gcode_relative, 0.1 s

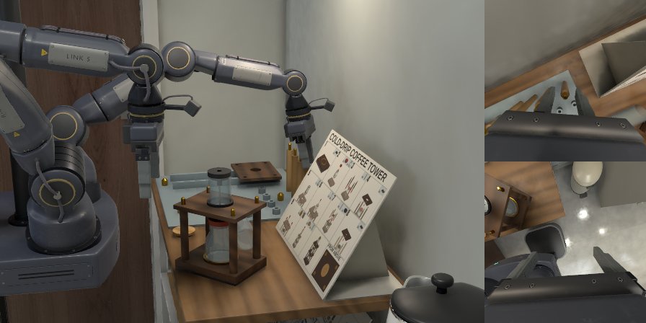R 241 -335 293, 0 0 -100, -20 -98 0, 110. L 703 180 154, 18 -10 -98, -50 -87 0, 39. Base. Camera 172 -1631 712, 18 94 -28, 98 -19 -1

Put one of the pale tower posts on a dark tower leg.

T2 G91 G1 X-0.8 Y0.3 Z-9.8
